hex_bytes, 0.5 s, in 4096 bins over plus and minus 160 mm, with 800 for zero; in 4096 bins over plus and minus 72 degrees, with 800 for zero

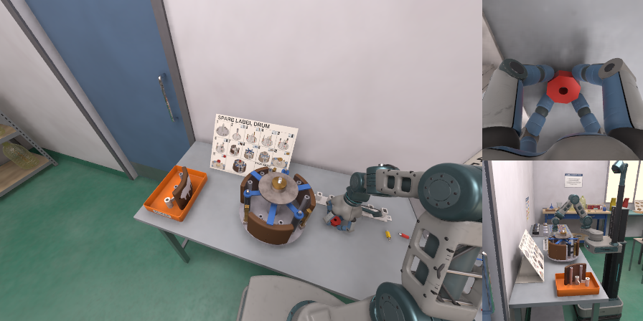R 408 721 351, 0 100 0, -95 0 -31, 41, tips 0 -29 158, 31 0 158, 0 31 158, -29 0 158. Base. Camera 740, 0 71 70, 100 0 0

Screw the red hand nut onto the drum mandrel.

7FA80D61A7FF8027E4DA28008A97A16FE800762800708765904800757800800800
